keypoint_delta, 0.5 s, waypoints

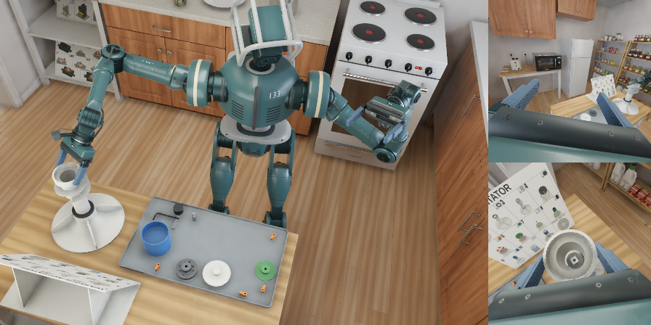R -541 1098 879, -42 78 -47, -75 -1 66, 91. L 383 816 839, -70 7 -71, -69 17 70, 110. Base. Camera 1394, 3 76 65, 100 -4 0

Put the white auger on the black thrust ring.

R501539500494502507505501497 L500500500 B500500500
